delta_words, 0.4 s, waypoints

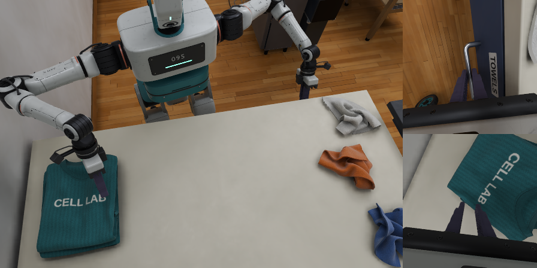R -348 921 268, 3 90 -43, -55 38 75, 28. L 476 1175 766, 7 90 -42, 15 -43 -89, 13. Base. Camera 1871, -2 89 46, 100 2 0

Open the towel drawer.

R right 0 L near 1 tipaway 0 close 11 B500500500
